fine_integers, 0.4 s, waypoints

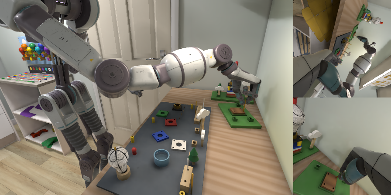R 886 33 89, 11 -3 -99, 99 2 11, 0, tips 22 49 153, 25 69 154, 9 56 79. L 319 127 146, 30 -72 62, -69 29 66, 119, tips 21 14 152, 30 -130 154, 6 -130 154. Base. Camera 632 -689 415, -26 88 -40, 96 25 -7
88599,3271,8942,21338,21674,865,0,2167,4894,15255,2457,6865,15440,852,5605,7885,31859,12726,14594,9253,-794,8819,11900,2149,1371,15188,2990,-12965,15358,581,-13014,15448,0,0,0

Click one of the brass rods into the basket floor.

88596,3300,8311,21337,21675,865,0,2272,5781,14958,2563,6001,15141,852,5606,7874,31858,12725,14590,9253,-793,8818,11900,2152,1355,15194,2992,-12968,15357,582,-13018,15446,22,5,4
